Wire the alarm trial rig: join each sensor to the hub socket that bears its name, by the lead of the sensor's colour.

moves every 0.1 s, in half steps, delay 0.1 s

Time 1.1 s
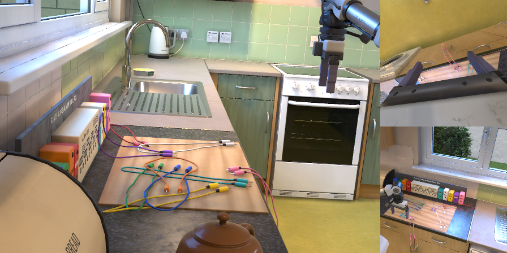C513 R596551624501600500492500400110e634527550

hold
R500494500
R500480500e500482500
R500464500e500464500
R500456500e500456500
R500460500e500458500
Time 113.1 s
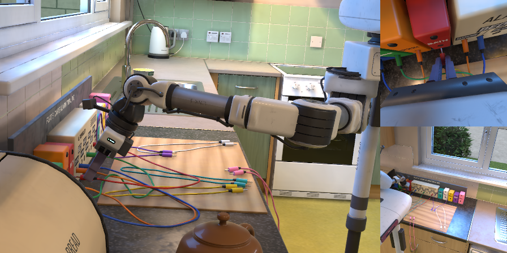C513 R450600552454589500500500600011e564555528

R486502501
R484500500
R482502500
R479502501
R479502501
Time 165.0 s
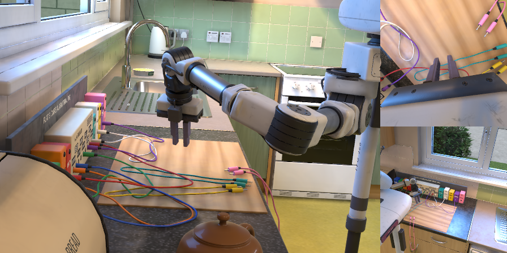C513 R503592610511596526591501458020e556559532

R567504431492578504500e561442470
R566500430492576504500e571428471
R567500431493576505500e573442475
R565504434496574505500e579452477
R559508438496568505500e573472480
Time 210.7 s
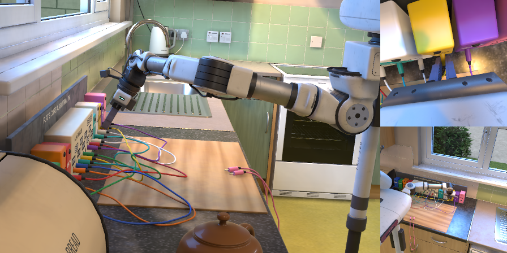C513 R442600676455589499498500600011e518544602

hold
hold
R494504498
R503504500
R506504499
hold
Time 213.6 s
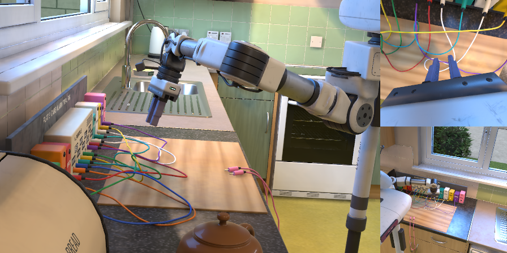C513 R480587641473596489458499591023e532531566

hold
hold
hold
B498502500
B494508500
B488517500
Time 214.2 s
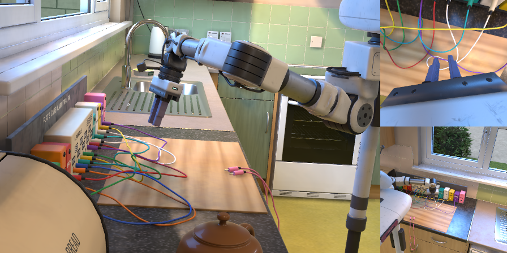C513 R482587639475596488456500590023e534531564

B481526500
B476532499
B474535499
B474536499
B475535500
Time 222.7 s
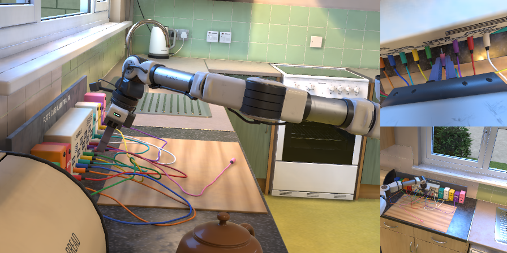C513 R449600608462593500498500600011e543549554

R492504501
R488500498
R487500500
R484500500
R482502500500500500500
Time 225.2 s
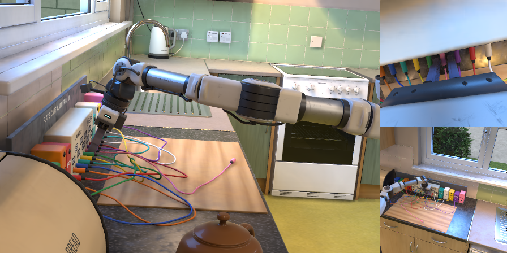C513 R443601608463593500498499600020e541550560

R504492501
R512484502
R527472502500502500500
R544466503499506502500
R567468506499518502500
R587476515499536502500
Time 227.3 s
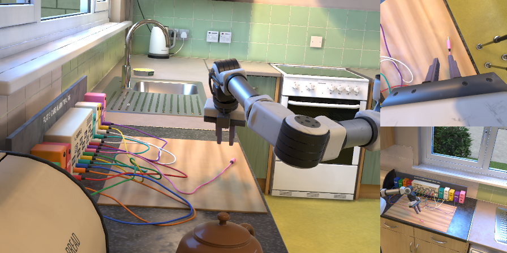C513 R534595630512588545596501473023e559564521

R511522509
R502512504
R500506503
hold
hold
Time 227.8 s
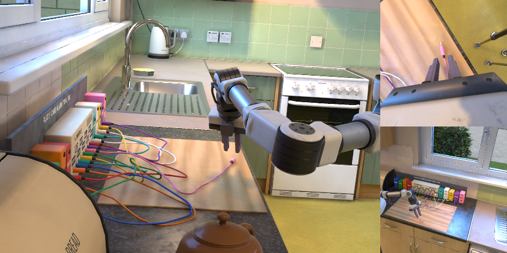C513 R538600632516588545594501465023e558567523

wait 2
R501504506
R504510511500498500500
R506518521500496500500
R508522525500494500500
R508524522
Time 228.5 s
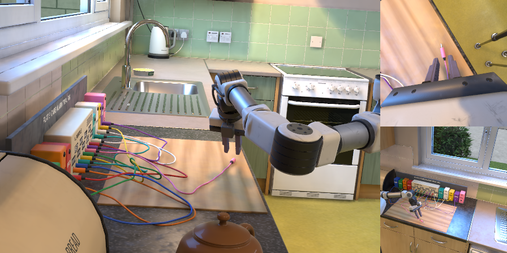C513 R539602635515588545594501467023e557568524

R504524517500496500500
R502522510
R502520504
R500514500
R498510499
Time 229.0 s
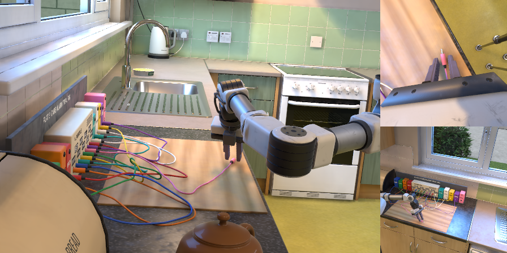C513 R540608639514588545595500470023e556570526

hold
hold
R500500500500500500478
hold
hold
hold
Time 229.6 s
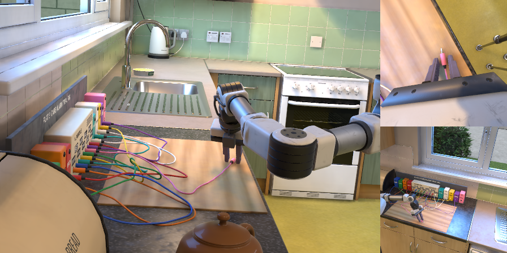C513 R540609639514588545595500470023e556571526

hold
hold
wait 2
R502490501
R499478504
R494462513500494500500
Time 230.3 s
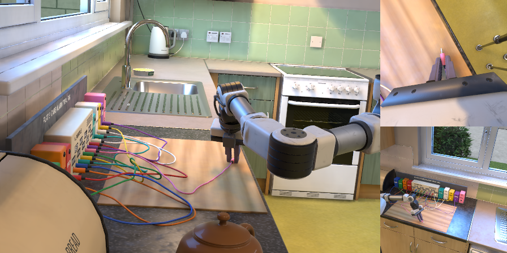C513 R540609639514588545595500470011e556570526

R488450527500488500500
R479446537500478500500
R471450541500466500500
R461464535500450500500e485464524
R451476527503438500500e492464516
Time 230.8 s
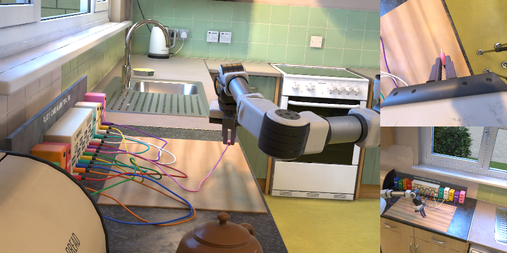C513 R536596646507588546599500486011e551561532

R445484522503432500500e493456518
R443486518502428501500e491450526
R445488517502426501500
R443488515500426500500
R445486517501426498500
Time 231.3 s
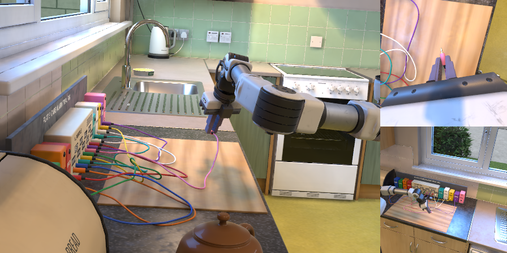C513 R521592652478588542588500547011e549549539

R443486518502424501500
R443488518502424501500
R445488517500426500500
R448488516501430498500
R452488515500434500500
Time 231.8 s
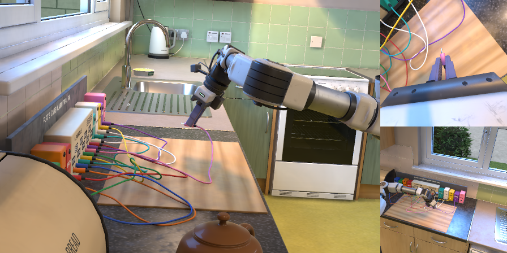C513 R506589657457588518538500593011e545538557

R463490511502450501500
R478494508502468501500
R490498502500484500500
hold
R500500500
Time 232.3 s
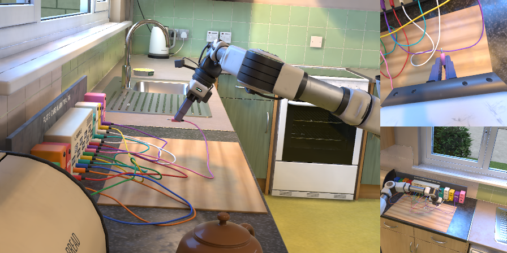C513 R498587659453588500499500600011e543535571

hold
B501499500
B504495500
B511488500
B518479500
B525471500
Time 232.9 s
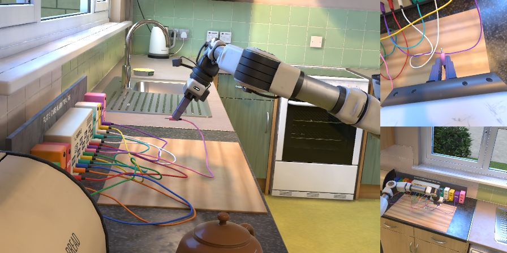C513 R495586662453588500499500600011e541535573

B529466500
R499500502 B532464500
B532463500
B530465500
B526470500
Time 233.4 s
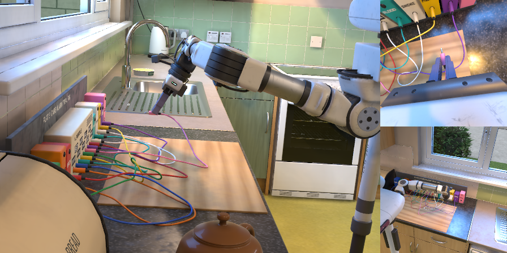C513 R478587681453588500499500600011e525535591

B521476500
B514484500
B506493500
hold
hold
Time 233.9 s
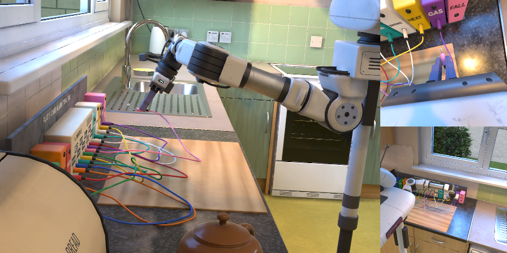C513 R469587690453588499499500600011e515535602

hold
hold
hold
hold
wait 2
R491504514
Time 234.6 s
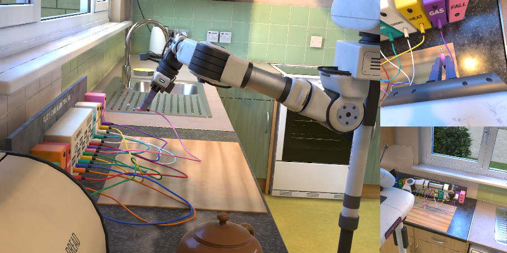C513 R470587690453588500499500600011e515535601

R480510527
R465520549
R449528562
R443532554
R443532538
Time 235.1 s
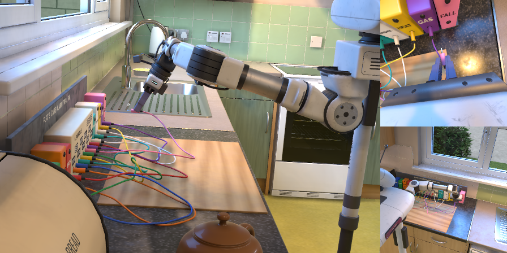C513 R463591699454589499498500600011e514539613

R448526519
R456518506
R470510499
R482502500
R490500500
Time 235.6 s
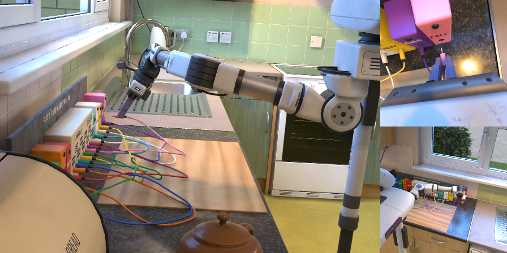C513 R450597704453588499499500600011e514544622

R496500499
hold
hold
R497502500
R496506502
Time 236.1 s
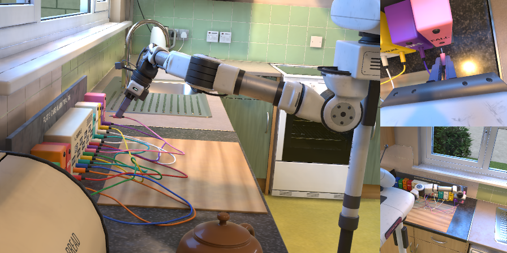C513 R449597704453588500499500600011e514545622

R495512503500500497500
R492514504
R489514504500500497500
R487510503
R484506500
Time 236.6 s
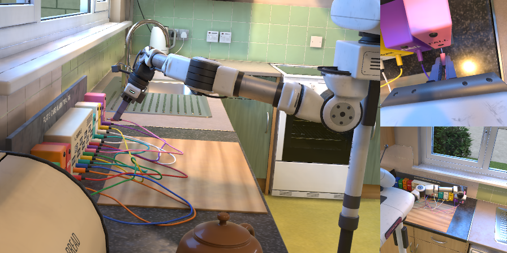C513 R447600705455589499499500600011e514547624

R484502500
R483500499
R480500499
R480502499
R480502499
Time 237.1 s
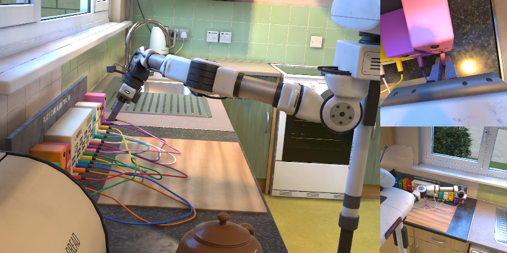C513 R443600705455589499499500600011e514548627

R479502501
R480502499
R484502500
hold
hold
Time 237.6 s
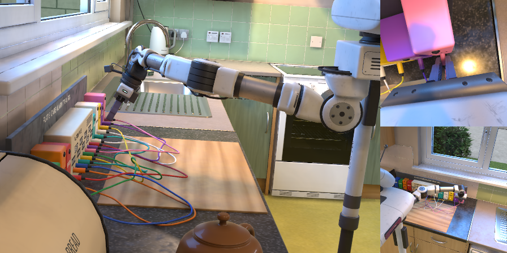C513 R442600705456590499499501600011e514548629

hold
R496502499
R501502498
R503502500
hold
hold
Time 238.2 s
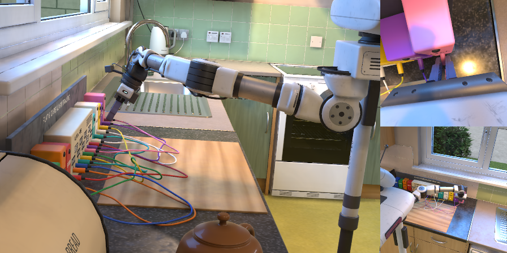C513 R442600705454589500499500600011e514548627

R503502500500498497510
R503502500500500497509
hold
hold
hold
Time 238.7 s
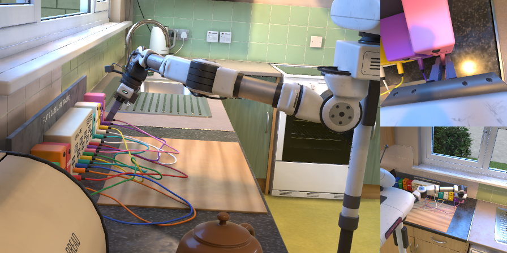C513 R442600705455589500499500600015e514548628

R501500498500498500500
hold
hold
hold
R504492501
R512484502
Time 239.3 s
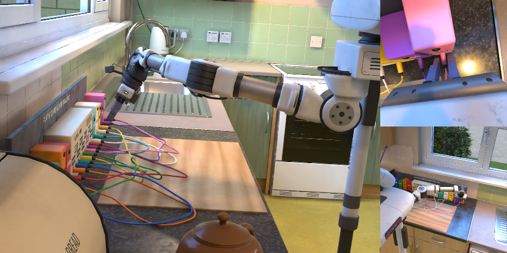C513 R442600705455589499498500600020e514548627

R527472499
R542462496
R557454482
R567454462500500500503
R573456443
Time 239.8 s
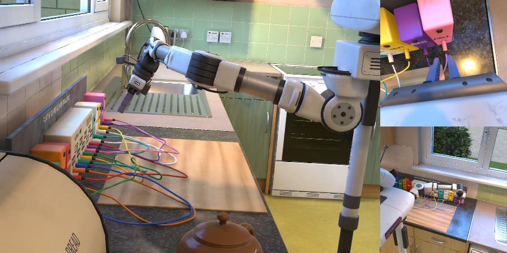C513 R453591703455589499498500600020e514542621

R574456429500500497505
R575456422500500497500
R575456419498500499526
R575458419
R575458422498500499531e524484414
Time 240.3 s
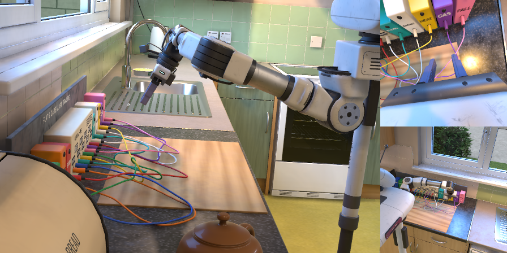C513 R472579683454589499498500600046e517531597

R575458422e525492417
R569462422500500497525
R554476435
R534494453500498500526
R513508475
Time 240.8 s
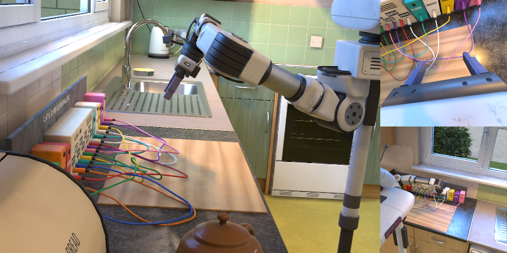C513 R490570664455589500499500600097e524527576

R499514489498500499500
R495510496
hold
hold
hold
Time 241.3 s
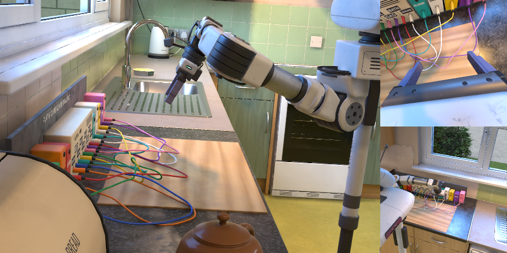C513 R490572661455589499498500600110e526528573

hold
hold
hold
hold
hold
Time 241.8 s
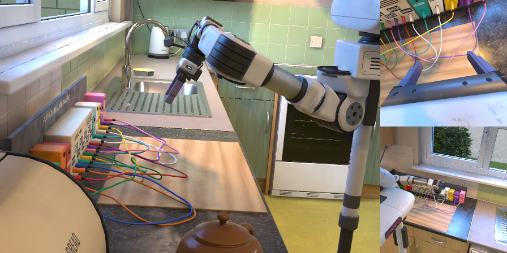C513 R490572661455589499498500600110e526528573

done
